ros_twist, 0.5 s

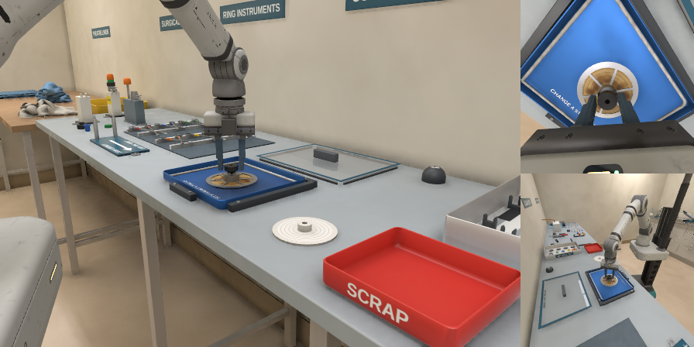R 488 479 45, -1 0 -100, 96 -28 -1, 37. Camera 294 -400 294, 28 92 -29, 96 -29 -1

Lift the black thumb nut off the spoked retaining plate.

twist: {linear: {x: 0.001, y: 0.001, z: -0.001}, angular: {x: 0.00, y: 0.00, z: 0.20}}
gripper: {position: 0.000}
